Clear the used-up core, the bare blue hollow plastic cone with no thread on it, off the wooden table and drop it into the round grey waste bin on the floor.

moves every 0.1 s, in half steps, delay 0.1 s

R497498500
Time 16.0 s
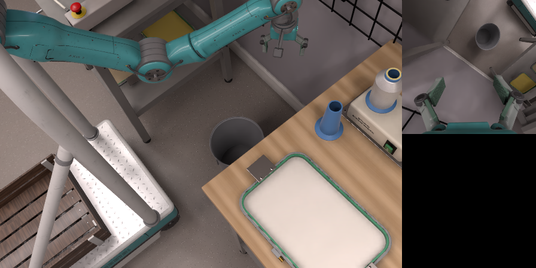C563 R524761441502600501402501522096

R497496497500496497500
R497492490502492493500
R496486480501488489500
R498482473500482484500
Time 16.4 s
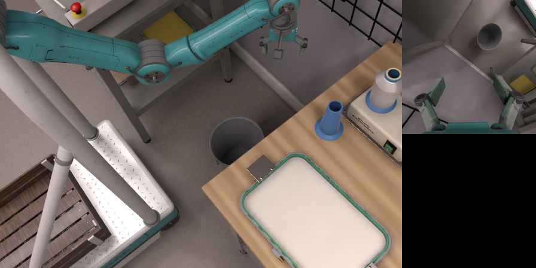C563 R523760440505600502402505518096

R496482467500476482500
R495480463499474477500
R497478461497472477500
R498478460495472478500
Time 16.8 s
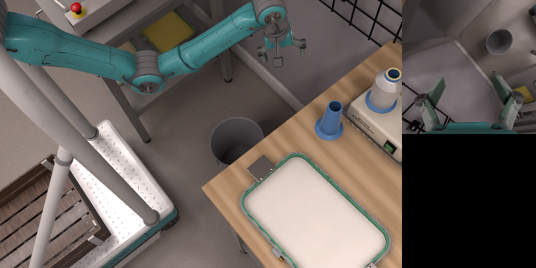C563 R523756432520598504402520499096

R497478459492474478500
R495478460489474478500
R495478460488474479500
R497478459485474479500
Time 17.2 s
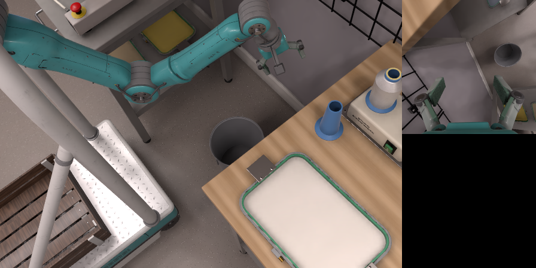C563 R523752423536593503409535477096

R498478457485474479500
R497478459483476480500
R497478459479476481500
R497478459478478482500
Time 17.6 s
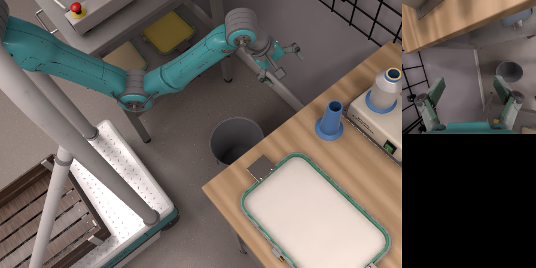C563 R523747414550587501423545455096

R497478459478478482500
R498478457476478484500
R500476456474480485500
R498478457473480486500
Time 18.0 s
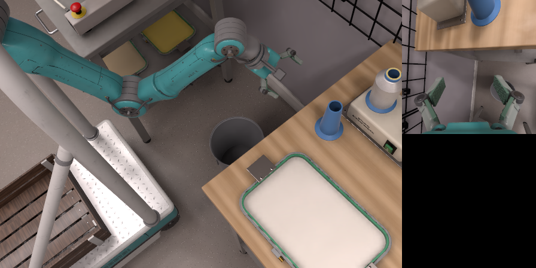C563 R523743404561579495438544435096

R500480456473482486500
R503478456473482489500
R503478456471482490500
R503480456468484490500
